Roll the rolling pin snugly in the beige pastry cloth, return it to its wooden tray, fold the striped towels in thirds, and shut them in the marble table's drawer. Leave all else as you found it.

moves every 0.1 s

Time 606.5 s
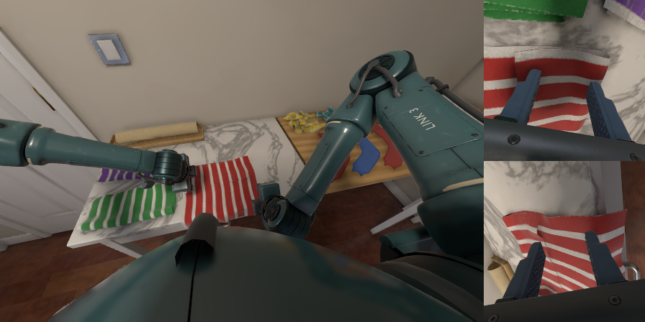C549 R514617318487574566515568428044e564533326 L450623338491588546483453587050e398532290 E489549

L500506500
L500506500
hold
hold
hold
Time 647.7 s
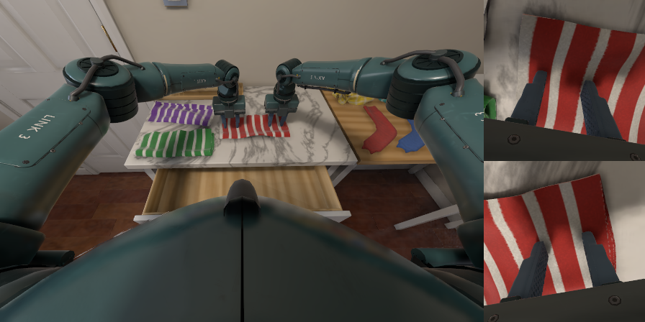C554 R536615379500600509600500504038e574536314 L488615377500600509600500505038e441540317 E500554

L500503500
hold
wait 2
R500502500500500500497 L500502500500500500497
R500502500500500500494 L500502500500500500494
R499502500 L501502500
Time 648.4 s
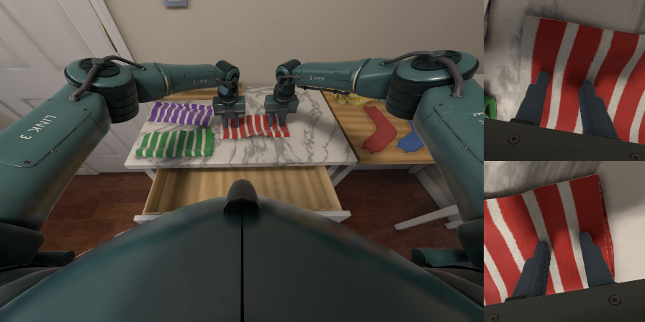C554 R536615380500600509600499504032e574537315 L487615377499600509600500505032e442540317 E500554

R497502500500500500496 L503502500500501499496
R497502500 L504502499
R497502500500500501495 L504502499499500500495
R497502500 L504502500
R497502500500500501496 L504502500500500500496
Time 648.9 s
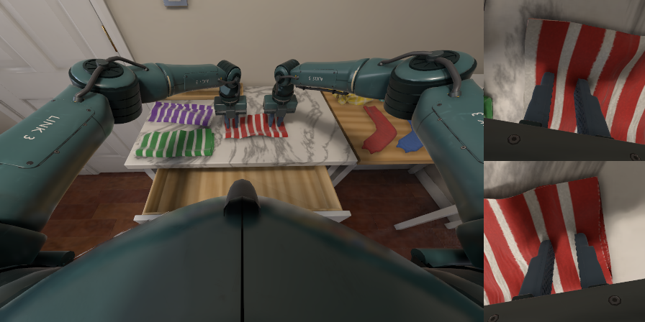C554 R534615380500600509600499504024e573537315 L489615377499600509600500504023e443540317 E500554

R497502500 L503502500
R496502500500500500495 L503502500500500499496
R497502500 L503502500
R497502500500500500496 L503502500500500499496
R497502500 L504502500
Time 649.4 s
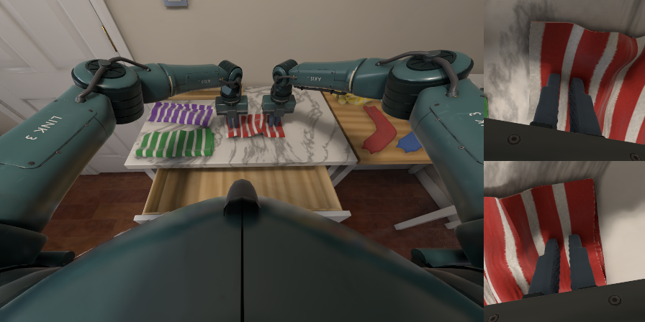C554 R533615379500600509600499504011e572537315 L490615377500600509600500505012e444541317 E500554

R497502500500500500497 L504502500500500500497
R498502500
R498502500 L502502499
hold
R499502500500500501497 L502502500499500500497
